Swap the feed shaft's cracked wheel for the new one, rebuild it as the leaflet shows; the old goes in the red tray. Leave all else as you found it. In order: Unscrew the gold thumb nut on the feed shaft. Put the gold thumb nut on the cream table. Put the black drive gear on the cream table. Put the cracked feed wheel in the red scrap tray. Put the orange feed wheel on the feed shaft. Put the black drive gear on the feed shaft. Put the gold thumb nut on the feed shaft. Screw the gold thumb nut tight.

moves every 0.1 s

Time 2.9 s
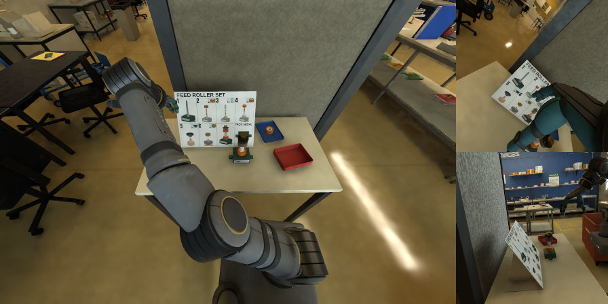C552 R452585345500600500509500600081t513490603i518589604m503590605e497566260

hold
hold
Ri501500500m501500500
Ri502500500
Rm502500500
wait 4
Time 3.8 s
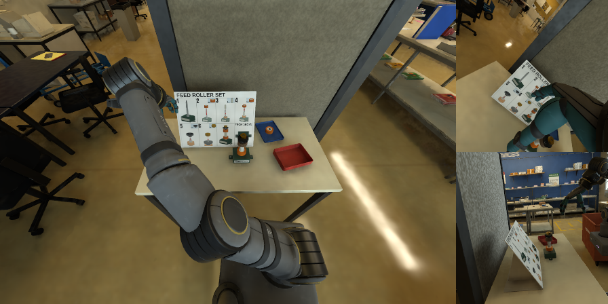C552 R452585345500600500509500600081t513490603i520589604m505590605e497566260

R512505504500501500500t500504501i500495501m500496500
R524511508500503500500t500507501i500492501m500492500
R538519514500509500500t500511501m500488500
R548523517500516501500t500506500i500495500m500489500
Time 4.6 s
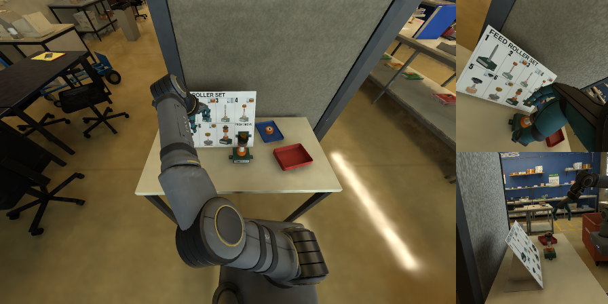C552 R478598354499600500551500586058t513504604i520575605m505574605e495568258

R558528520500544500500t500504500i500495500
R558529520500544499500t500512500i500494500m500494499
R558529520500545499500t500502500i500498500m500498500
R557529520500544499500t500506500i500497500m500496500
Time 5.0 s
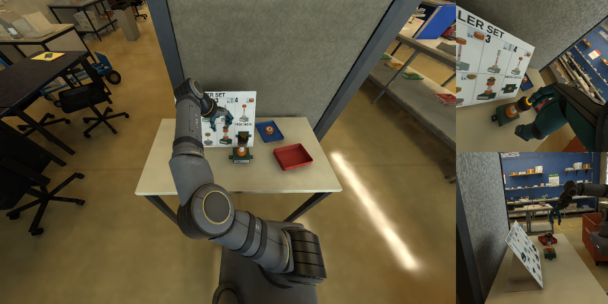C552 R496608360500600500586500551046t513511605i520570605m505570605e491575267

R556528520500543500500t501522496i499487499m500488498
R552526519499540500500t500501500i500499500m500499500
R544521515499533500500t501511498i500493499m500494499
R533516511500525500500t499490501i501504500m500504501
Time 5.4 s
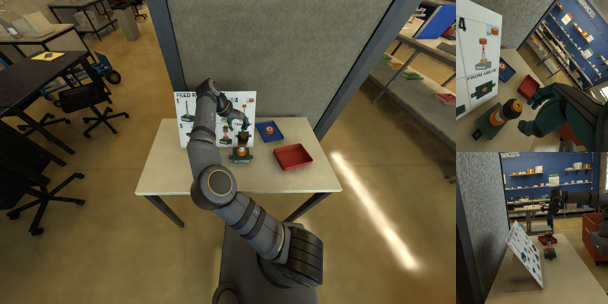C552 R512616366500600499599500510031t513520604i519564605m505564604e493582282

R520509506500515500500
Rt499491501
R504501501
hold
hold
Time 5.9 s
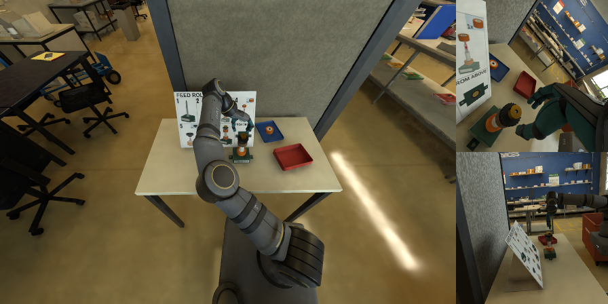C552 R515618367500600500600500501042t512512605i520567605m505566605e495585287

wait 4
R502499500
hold
hold
R502498500500491500500
R501497500500481500500
R501495500500470500500
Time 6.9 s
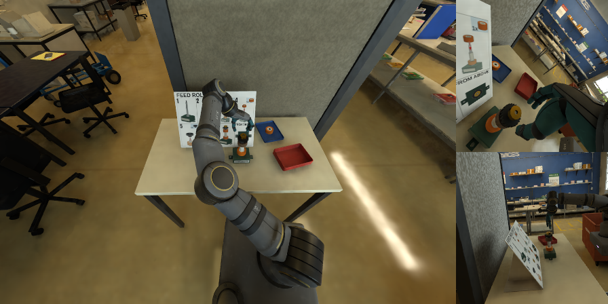C552 R516617367500600500600500509042t512512605i520567605m505566605e494583285

R501493500500462500500
R502492500500457500500
R501492500501455500500
R501493500501454500500
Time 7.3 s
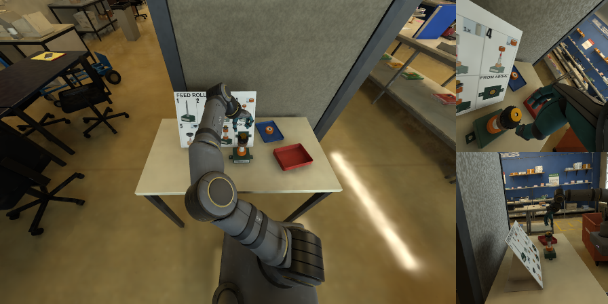C552 R516615367500600499586501551042t512512605i520567605m505566605e493575274

R501493500501454500500
R501493500500454500500
R501493500500454500500
R501493500500454500500
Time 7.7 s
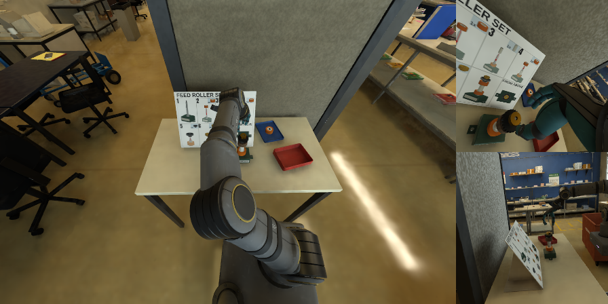C552 R516613367500600499549501587042t512512605i520567605m505566605e502563265

R501493500501454500500
R502493500501455500500
R502493500500457500500
R502494501500465500500
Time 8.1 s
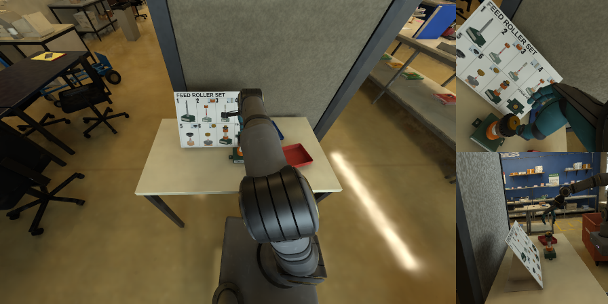C552 R515611367500600499500501600042t512512605i520567605m505566605e520551264

R501494501501473500500
R500495500501484501500
R500497500
hold
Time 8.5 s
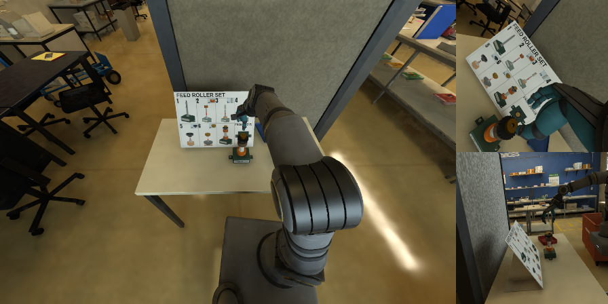C552 R515609367500600500476500597042t512512605i520567605m505566605e529549265

hold
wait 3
R502500500
R502501500
hold
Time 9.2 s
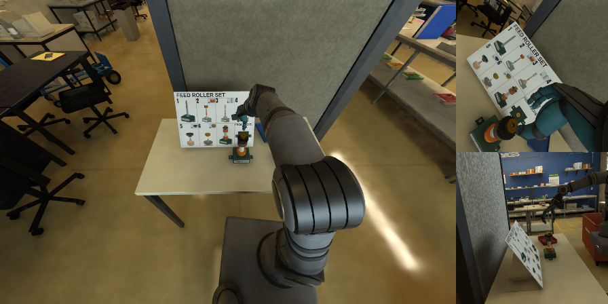C552 R516610367500600500476500597042t512512605i520567605m505566605e529549265

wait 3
R501499501
R500497500
R500493500501500500500
R500489499503500500500
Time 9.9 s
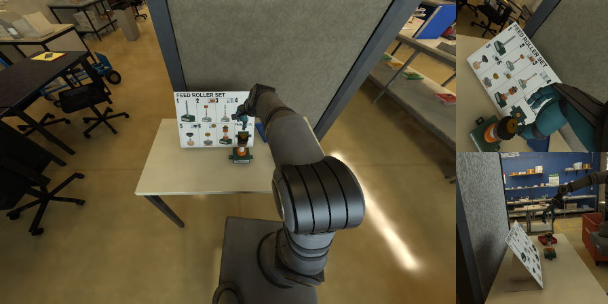C552 R516609367500600500476500597042t512512605i520567605m505566605e529549265

R499485499504499500500e505498492
R499483498504499500500e504497491
R499480498504499501500e505497490
R500479497504500501500e508497489
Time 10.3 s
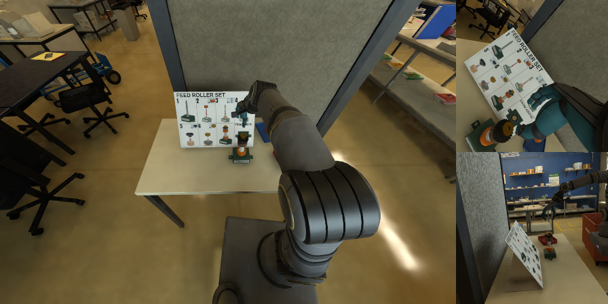C552 R515604367499600505475495597042t512512605i520567605m505566605e531548262

R501479497504500502500e510497489
R502480497504500502500e512497490
R502483498504500503500e514497492
R503487498503500503500e515497494
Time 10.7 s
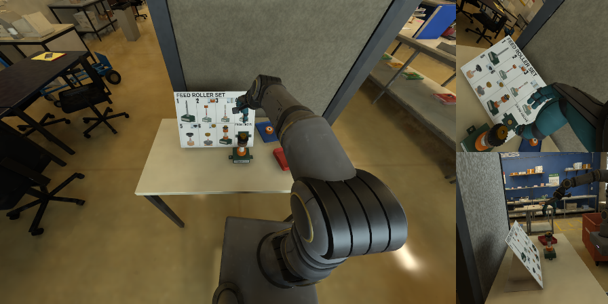C552 R515597366497599510475490596042t512512605i520567605m505566605e534547259

R503491499501500503500e516498498
R504496500500500503500e516499501
R503502501499500502500e515500504
R502507502498500502500e513500507
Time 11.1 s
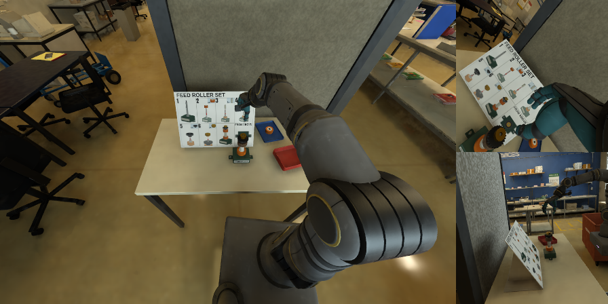C552 R516595366494599511476488596042t512512605i520567605m505566605e539546259

R502512503497501501500
R501515504496501500500
R501518504496500499500
R500519503495500498500e503502512
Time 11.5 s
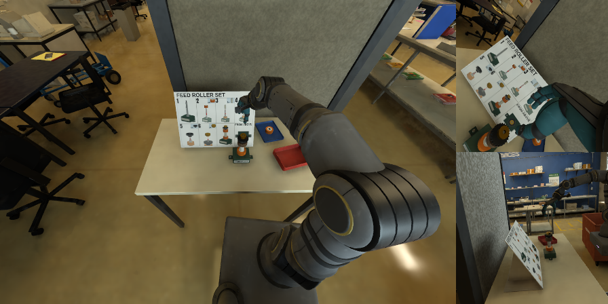C552 R516600366494600507477492597042t512512605i520567605m505566605e543546262

R499520503496500497500
R498519502496500497500
R498518502496500497500
R499515501497500497500e496501508
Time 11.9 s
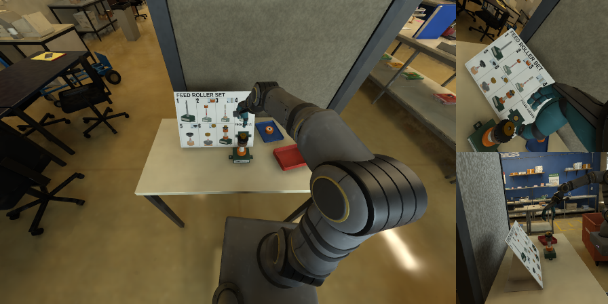C552 R516606367497600502476497597042t512512605i520567605m505566605e543547266

R499512501498500497500
R499510501
R500506501499500498500
R501503501
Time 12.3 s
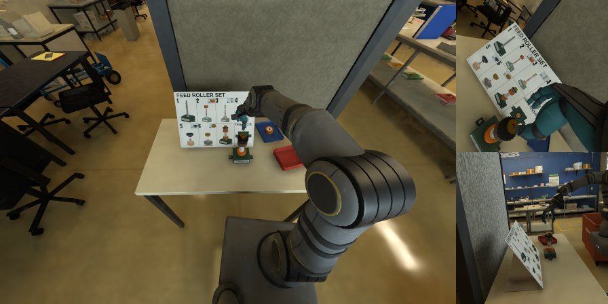C552 R515610367499600500476499597042t512512605i520567605m505566605e542547267

hold
R501500500
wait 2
R501501500500509500500t500497500i500504500m500504500
R501502500500518500500t500498500i500502500m500503500
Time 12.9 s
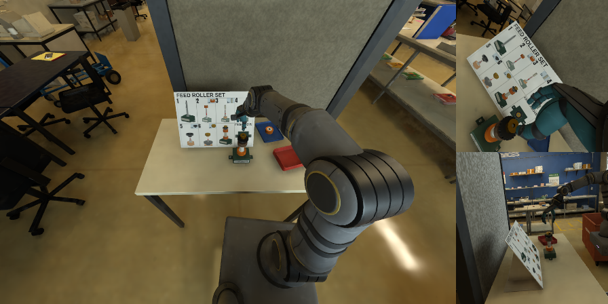C552 R515610367500600500478500597043t512511605i520567605m505567605e542547267

R500504500500530500500t500492500i500507500m500508500
R500505500500538500500i500507500m500507500
R500505501500543500500i500506500
R501505501501546500500t501499500i500501500m500501500
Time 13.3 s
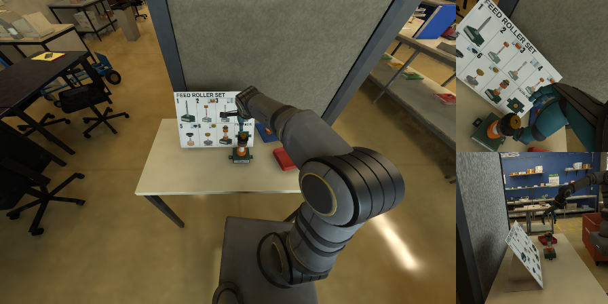C552 R515612367500600499515501599058t512505605i520575605m505575605e540548269

R500506501501546500500m500499500
R501507501501547500500t500502500i500497500m500497500
R501507501501547500500t500506500i500496500m500497500
R501507501500547500500t501522498i499489500m500490499
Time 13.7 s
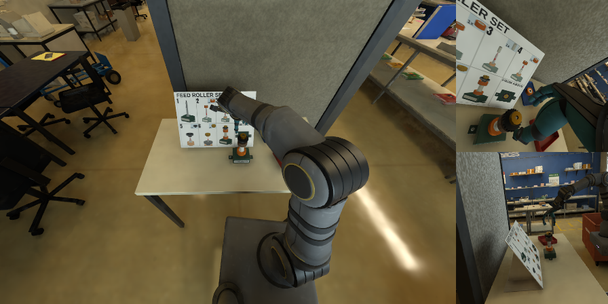C552 R515614367499600500562501578054t513506605i520572605m505573605e535551276

R500507500500546499500t500503500i500497500m500496500
R500507500500546499500t501513498i500491499m500492499
R500507500500545499500t500494500i500501500m500500501
R500507500500542500500t500496500i501500500
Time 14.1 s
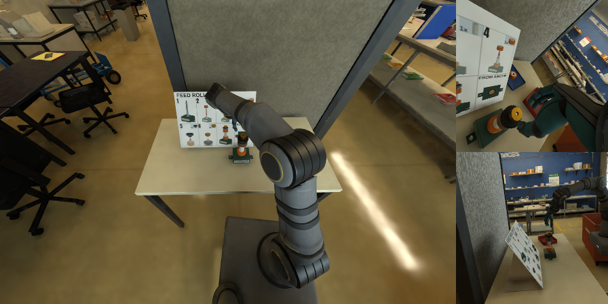C552 R515616367500600500593500536034t513518604i520564605m505565605e528557286

R500506500500535500500i500502501m500501501
R501505500500526500500i500501500
R501503500500516500500
hold
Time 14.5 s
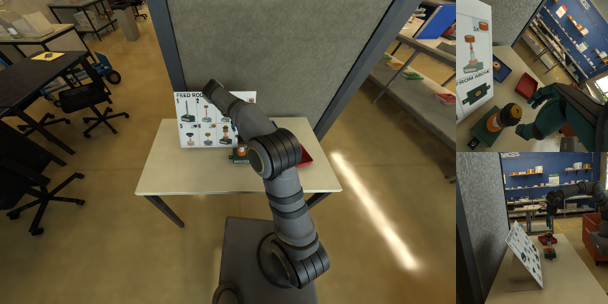C552 R515618367500600500600500503042t513512604i520567605m505566606e524564293

hold
hold
R501499500
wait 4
R501499500
hold
hold
R505504502500503500500
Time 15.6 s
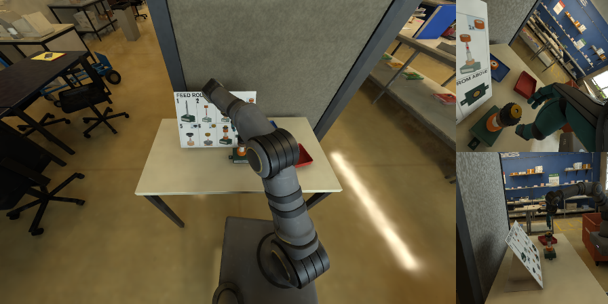C552 R515618367500600500600500501042t513512604i520567605m505566606e524564294

R509509503500506500500
R512514505500509500500
R512516505500510500500
R509518504500510500500
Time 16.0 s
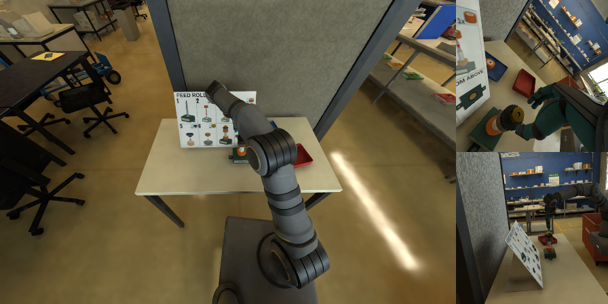C552 R518621368500600500600500493042t513512604i520567605m505566606e524566296

R506520502500510500500t500503500i500497500m500497500
R504519501500508500500t500505500i500498500m500497499
R502516500500507500500t501514498i500494499m500493498
R502511500t500504500i500496500m500496500
